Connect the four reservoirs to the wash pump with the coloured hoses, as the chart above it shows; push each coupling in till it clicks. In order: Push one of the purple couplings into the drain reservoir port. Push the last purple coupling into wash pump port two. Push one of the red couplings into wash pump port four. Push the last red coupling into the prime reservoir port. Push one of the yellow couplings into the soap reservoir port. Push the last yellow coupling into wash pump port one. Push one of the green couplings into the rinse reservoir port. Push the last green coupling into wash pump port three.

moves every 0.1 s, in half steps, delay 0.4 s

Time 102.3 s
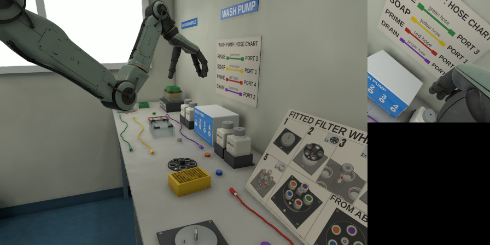C516 R503527515500600500593500537115t519487648i527625649m505626650r484626645e445538457

hold
Rm500498500
Ri497500500m500477498r500488501
Ri495500500m501448482r500451492
Ri493500499m502436455r502430465
Rm502453450r503440438
Rm502480464r504472445
Rm501495486
Rm500498492r500500491
Rm500500494
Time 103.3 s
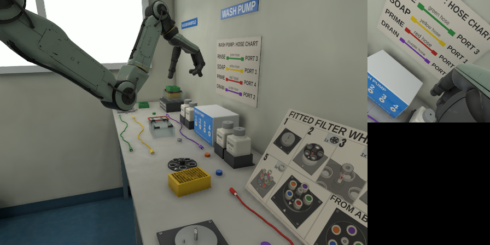C516 R503527515500600500593500537083t519487647i521622650m507557609r485554611e445538457

B500500499
B500500495
B500500490
B500500485
B500500481
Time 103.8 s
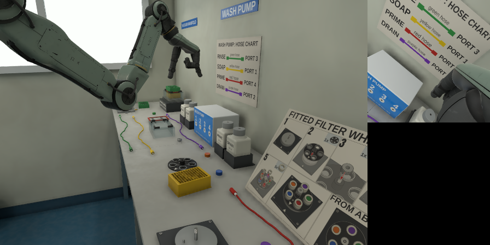C516 R503527515500600500593500537081t520487647i520621650m508553590r487548580e445538457

B500500476
R502500499 B500500472
B500500468
R501500497 B500500463
B500500459
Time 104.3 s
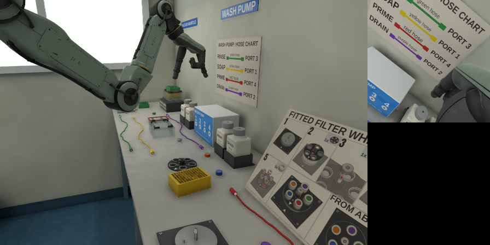C516 R509527508500600500595500532081t520487647i520621650m508553589r487548580e448538454

B500500455
B500500452
B500500449
B500500446
R502498499 B500500443
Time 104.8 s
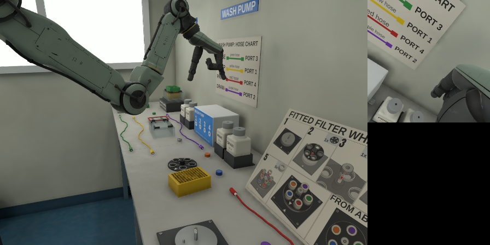C516 R525527489500600500598500519081t520487647i520621650m508553589r487548580e456538444

B500500440
R501500497 B500500437
R499500498 B500500435
B500500434
B500500432
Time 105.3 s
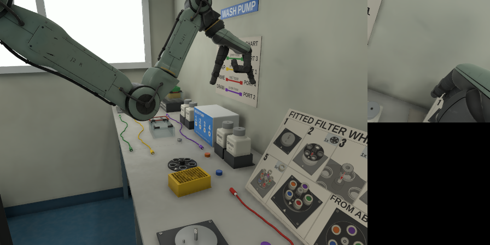C516 R543527457500600500600500498081t520487647i520621650m508553589r487548580e467538428

B500500431
B500500431
B500500430
B500500430
B500500430
